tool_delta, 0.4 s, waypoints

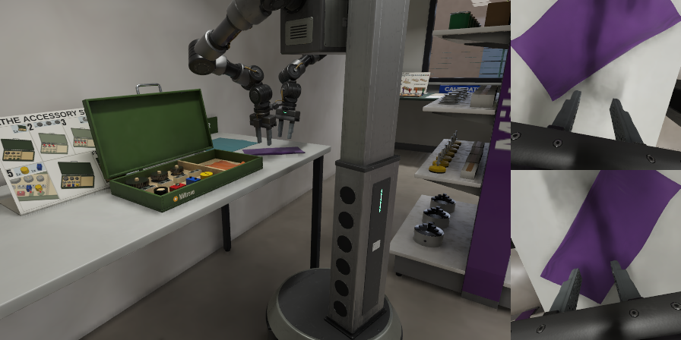R 131 314 1536, -14 99 -9, -76 -5 64, 44. L 32 314 1417, 6 99 16, 76 6 -64, 44. Base. Camera 391, -1 30 95, 100 2 0

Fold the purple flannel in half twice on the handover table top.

R506547519512501448500 L540506522504496446500 B500500500
